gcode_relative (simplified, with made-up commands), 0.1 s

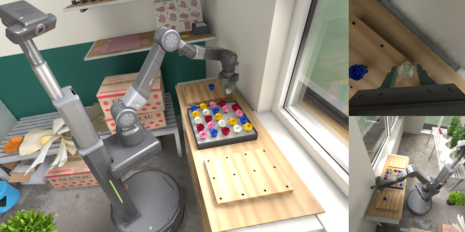R 696 -155 71, 11 3 -99, 26 -97 0, 48. Base. Camera -156 -852 751, 41 67 -62, 79 -60 -12

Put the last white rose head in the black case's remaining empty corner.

G91 G1 X0.1 Y-0.1 Z-3.5 A-0.1 B-0.1 C0.0 S45.8
